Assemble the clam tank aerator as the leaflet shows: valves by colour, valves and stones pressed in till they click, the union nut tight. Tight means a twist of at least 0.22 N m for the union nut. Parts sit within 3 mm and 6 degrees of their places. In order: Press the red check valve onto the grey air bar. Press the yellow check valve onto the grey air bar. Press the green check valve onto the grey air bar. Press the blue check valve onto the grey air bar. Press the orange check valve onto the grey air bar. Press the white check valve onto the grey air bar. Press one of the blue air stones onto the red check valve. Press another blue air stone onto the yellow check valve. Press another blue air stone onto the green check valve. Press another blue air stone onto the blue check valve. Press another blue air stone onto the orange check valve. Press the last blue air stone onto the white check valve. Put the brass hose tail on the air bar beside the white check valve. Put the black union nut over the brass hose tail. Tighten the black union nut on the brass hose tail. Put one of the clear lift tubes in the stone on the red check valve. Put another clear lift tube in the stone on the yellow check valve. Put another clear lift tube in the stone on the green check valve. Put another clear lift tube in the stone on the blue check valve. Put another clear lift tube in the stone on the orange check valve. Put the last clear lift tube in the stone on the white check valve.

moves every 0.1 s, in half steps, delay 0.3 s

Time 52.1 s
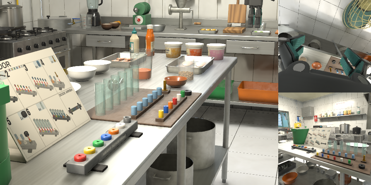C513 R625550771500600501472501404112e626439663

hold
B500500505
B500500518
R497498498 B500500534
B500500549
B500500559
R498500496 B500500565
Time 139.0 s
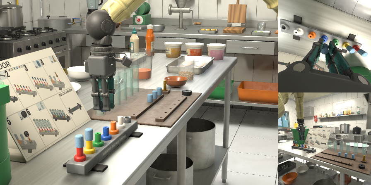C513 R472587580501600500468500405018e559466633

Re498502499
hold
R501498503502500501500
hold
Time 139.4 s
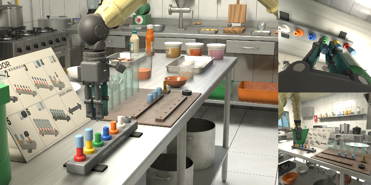C513 R469589569500600500468500405018e557471626

R500502500
R500520500
R500540500499500497500
R500544500
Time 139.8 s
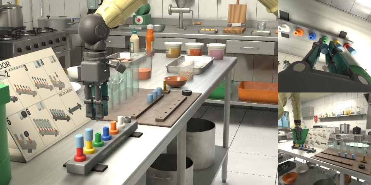C513 R469588569500600500468500405018e557471626

R500536500
R501526498
R503522499
R500526500
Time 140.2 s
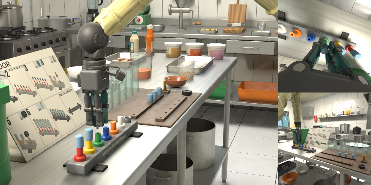C513 R469596569501600500468500405018e554474625

R500532500
R500528500
hold
R500510500
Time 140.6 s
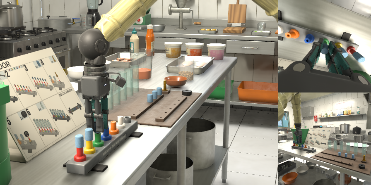C513 R469599569501600500468500405018e553476624

R500500500e500498507
R500498500
hold
hold
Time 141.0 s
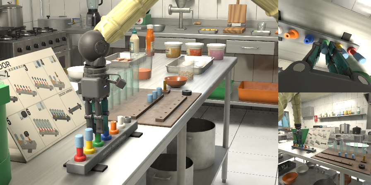C513 R469600569501600500468500405018e553476624

R500500500500500500520
hold
hold
R500500500
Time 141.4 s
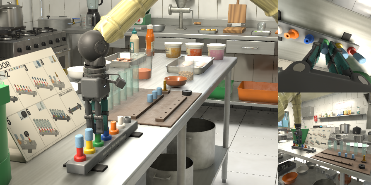C513 R469600569501600500468500405018e553476625

R500496500
R500488500
R500470500
R503454507
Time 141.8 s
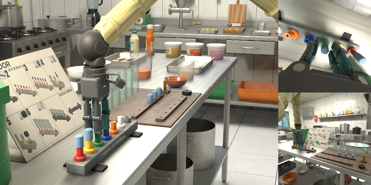C513 R469600569501600500468500405038e553476625

R512456537500500500503
R522466572500500500503
R529480594500500500503
R529488601e523460573
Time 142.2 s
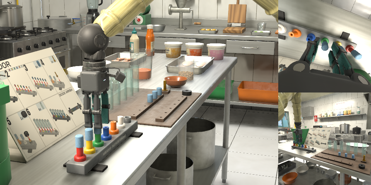C513 R469594570501600500468500405038e555473626

R530496602e522466575
R530500602e523470570
R530500602e524472569
R532498603e527474568
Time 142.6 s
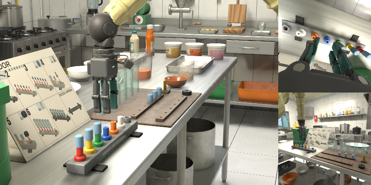C513 R475589589500600500468500405041e560464639

R532500603e528476567
R530500602e528480567
R529500601e528482567
R530500602e530484566
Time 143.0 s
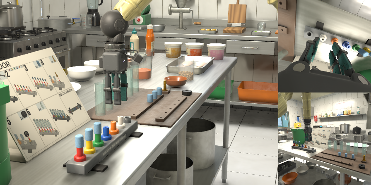C513 R481589612500600499468500405041e566457655

R532500603e532486567
R530498602
R529498601
R529500601500500500500
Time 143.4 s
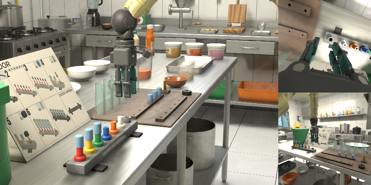C513 R488589635500600500468500405041e572453671

R530500602e537494568
R530500602e538496566
R530500602e538498562
R530502602e539502560
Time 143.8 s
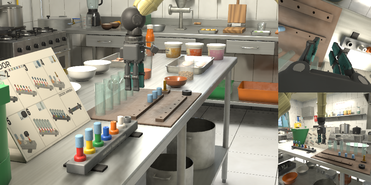C513 R495589658500600499468499405041e580451686

R531508600e535506559
R529516597e530510556
R524532586e517516547
R520546571502500501500e502520537
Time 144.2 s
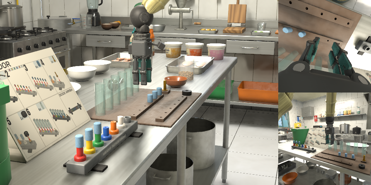C513 R502589681500600499468499405041e589451701

R512546544e491518521
R505536518e484516506
R502520504e487508498
Re493500496
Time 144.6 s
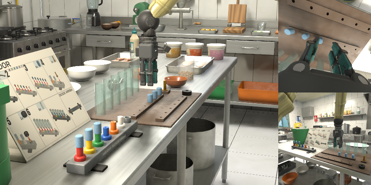C513 R507596700500600499468499405041e593455713

hold
hold
R501518498
R501536498
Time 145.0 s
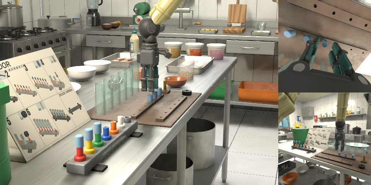C513 R508601703500600500468500405041e591457714

R499542497
R499540497
R501528498e482516502
R503518499500500500460e491512503
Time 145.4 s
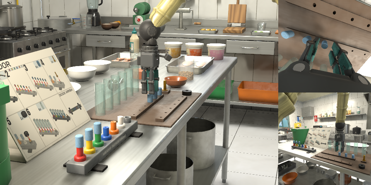C513 R508605703500600500468500405041e588458714

Re496504502
R500500500
hold
hold
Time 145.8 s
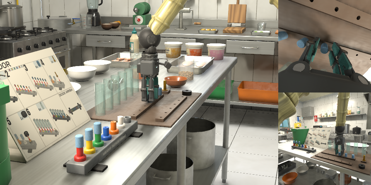C513 R508612703500600500468500405041e584462713

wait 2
R501494498
R501488498
R501474498
R499456497
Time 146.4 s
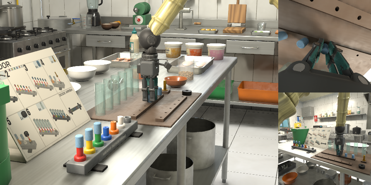C513 R508612703500600500468500405018e584462714

R496432485e535472495
R493418471e538466487
R485420447e524466471
R479434423e506472458
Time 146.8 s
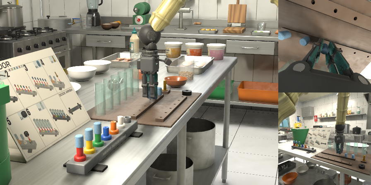C513 R508607703500600500468500405018e588459713

R473456407e486480445
R470476401e474488442
R470490398500500500500e465494441
R469496395e462498438
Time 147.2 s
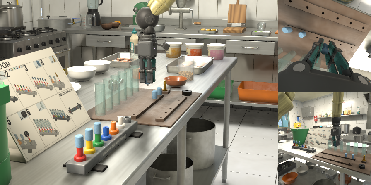C513 R505590692500600500468500405018e593451707

R470498393e463502437
R472500395e465504438
R471500396e465506438
R471500396e464508435
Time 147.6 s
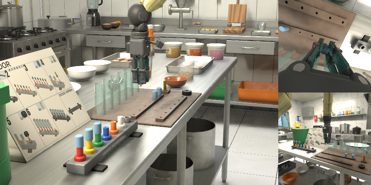C513 R498587669500600501468501405018e585449692

R468500397e467510434
R469500395e468512436
R471498396e468514436
R471498396e471516435
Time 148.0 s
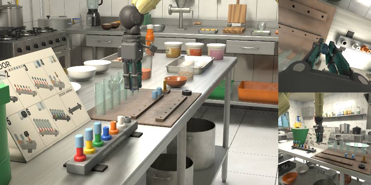C513 R492587646500600501468501405018e577451677

R469500395e471520432
R469500395e473520432
R471500396e473522432
R471502396e475526433
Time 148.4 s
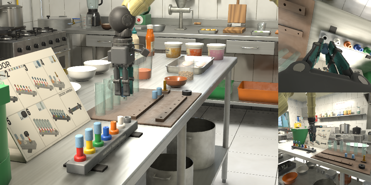C513 R485587622500600500468500405018e570454662

R472504402e476528436
R474504413e478528442
R481506435e483524457
R488510456e487518472
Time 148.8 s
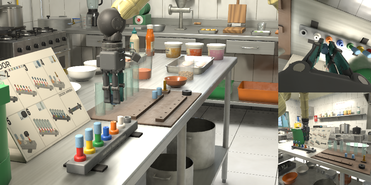C513 R478587599500600500468500405018e564459646

R494506479e494510487
Re499502497
R499498502
hold
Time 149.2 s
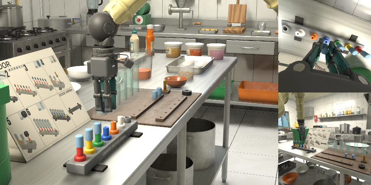C513 R474588583500600500468500405018e560465636

R500500500
hold
R501510498
R503530499
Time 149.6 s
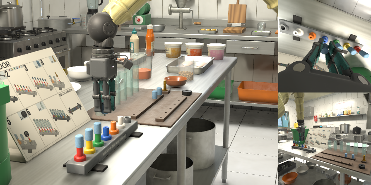C513 R473589583500600500468500405018e560465635

R503544499
R500540500
R500530500
R502524501
